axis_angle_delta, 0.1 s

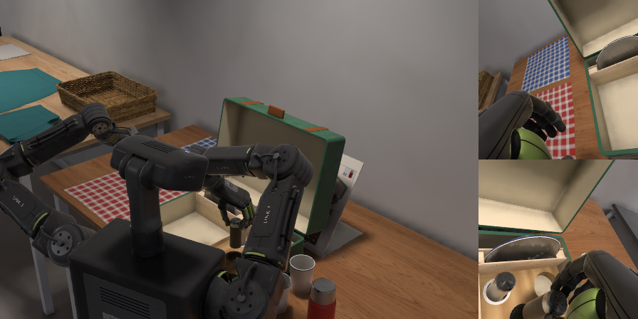R 424 6 152, 0 0 -100, 45 -89 0, 26, tips 15 26 124, 21 68 125, 4 66 125, -13 61 121, -28 63 109. L 398 331 243, -1 0 -100, -100 -1 1, 31, tips 15 -24 124, 21 -69 126, 4 -70 125, -12 -71 122, -28 -72 109. Base. Camera -748 -580 1021, 80 39 -46, 45 -89 1

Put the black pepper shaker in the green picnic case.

right position: -0.1 0.1 -2.0; rotation: 0.97 0.12 0.22 0.2; gripper: 1.1; thumb: 0.3 2.0 -0.6; index: -0.1 -1.3 -0.4; middle: 0.0 -0.7 -0.3; ring: 0.0 0.0 0.0; little: 0.0 0.1 0.0
left position: 0.0 0.0 0.0; gripper: 3.1; thumb: 0.0 0.0 0.0; index: 0.0 0.0 0.0; middle: 0.0 0.0 0.0; ring: 0.0 0.0 0.0
base: 0.0 0.0 0.0
